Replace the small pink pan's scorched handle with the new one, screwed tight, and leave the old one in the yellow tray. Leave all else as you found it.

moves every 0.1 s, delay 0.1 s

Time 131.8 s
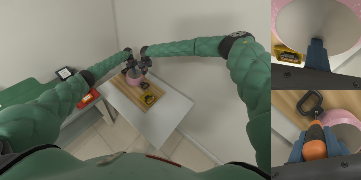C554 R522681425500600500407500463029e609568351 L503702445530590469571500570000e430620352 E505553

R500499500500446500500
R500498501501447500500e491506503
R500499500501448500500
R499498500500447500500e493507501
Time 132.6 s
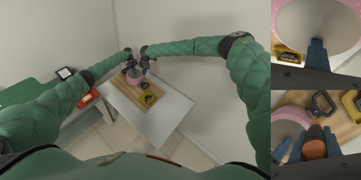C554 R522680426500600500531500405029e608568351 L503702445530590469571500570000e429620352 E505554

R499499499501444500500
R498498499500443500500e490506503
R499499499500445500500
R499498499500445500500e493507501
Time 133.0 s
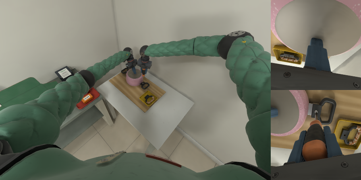C554 R522680426500600500595500470029e608568351 L503702445530590469571500570000e429620352 E505553

R499499498500446500500
R499498499500459500500e493506501
R500499499500481500500
hold
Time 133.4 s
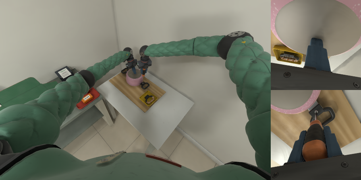C554 R521680426500600500593500535029e608568351 L503702445530590469571500570000e429620352 E505553

hold
R500498499500500500500
R500499499
hold
R500502499
R500503500501503500500
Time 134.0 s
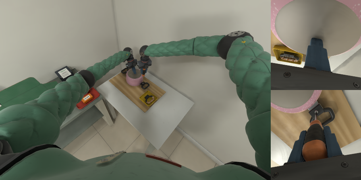C554 R521680426500600500593500536029e608568351 L503702445530590469571500570000e429620352 E505553

R500502500501523500500e491508502
R501501500500544500500
R501501499500553500500e493508501
R501500499500556500500
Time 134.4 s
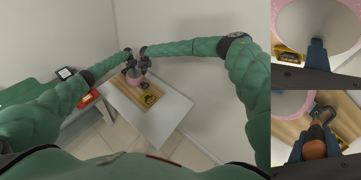C554 R521682426500600500599500514029e607569351 L503702445530590469571500570000e430620352 E505553

R500500499500557500500e492507502
R501500499500557500500
R500500499500555500500e492508502
R500500499500555500500
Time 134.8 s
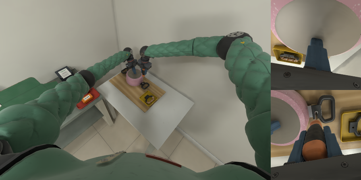C554 R522682426500600500569500428029e607569351 L503702445530590469571500570000e430620352 E505553

R500500499501556500500e494507501
R501500498501556500500
R500500499501555500500e494507501
R500500499501554500500
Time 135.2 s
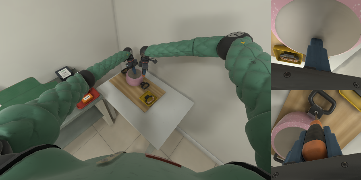C554 R522682426500600500493500400029e608569351 L503702445530590469571500570000e430620352 E505553

R500500499501554500500e492507502
R500500499501552501500
R500500499501554500500e494507501
R500500499501554500500e494506501
